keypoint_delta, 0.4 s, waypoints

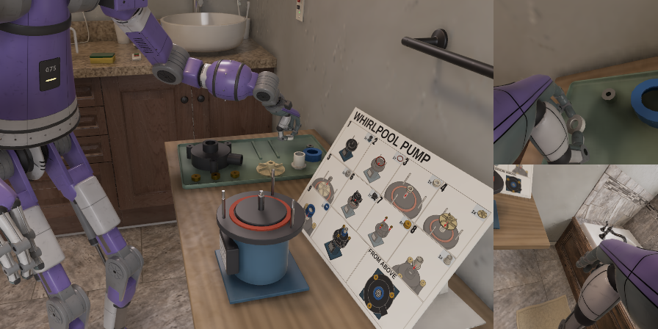R -325 374 479, 0 100 0, 85 0 -53, 96, tips 15 -12 123, 21 106 124, 4 106 125, -13 107 122. L 139 569 1304, 0 100 0, -67 0 -75, 12, tips 18 -27 106, 18 -66 108, 7 -44 65, -10 -41 58. Base. Camera 596, 0 45 89, 100 -1 0

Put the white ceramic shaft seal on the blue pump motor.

R500500500 L497483485503501504498501496t499499499i501504498m500499499r500500500 B500500500
